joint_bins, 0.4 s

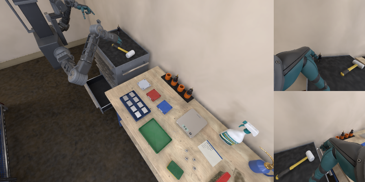R joints 12 97 28 118 96 -79 82, 456 -361 1246, 28 53 -80, 82 -57 -9, 96, tips 15 -12 123, 21 106 124, 4 106 125, -13 107 122. L joints 54 54 -7 124 79 -89 65, 471 225 1227, 16 -63 -76, -99 -8 -13, 71, tips 15 12 123, 15 -105 124, 6 -43 76, -10 -40 67. Torso joints 278. Base. Camera 46 -1231 1846, 36 44 -82, 81 -58 5

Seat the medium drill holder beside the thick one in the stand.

128 128 128 128 128 128 128 255 128 128 128 128 128 128 128 128 128 128 128 128 130 121 104 126 85 137 158 106 128 110 129 128 145 129 128 128 128 128 128 128 128 128 128 128
